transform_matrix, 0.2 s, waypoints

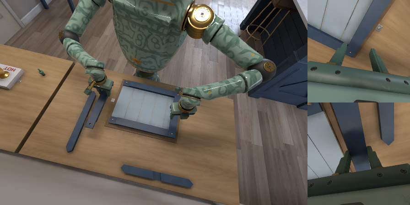R 386 -73 83, 1 0 -100, 25 -97 1, 39. L 328 349 126, 1 0 -100, -54 84 0, 56. Base. Camera 654 300 794, -45 -13 -89, -46 88 10
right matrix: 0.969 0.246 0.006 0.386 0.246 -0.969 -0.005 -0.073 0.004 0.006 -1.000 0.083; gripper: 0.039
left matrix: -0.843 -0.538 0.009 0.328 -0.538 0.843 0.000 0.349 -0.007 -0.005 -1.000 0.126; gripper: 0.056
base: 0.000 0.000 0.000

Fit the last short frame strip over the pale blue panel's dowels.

right matrix: 0.973 0.232 0.005 0.345 0.232 -0.973 -0.002 -0.038 0.004 0.003 -1.000 0.083; gripper: 0.024
left matrix: -0.845 -0.535 0.004 0.327 -0.535 0.845 -0.001 0.349 -0.003 -0.003 -1.000 0.126
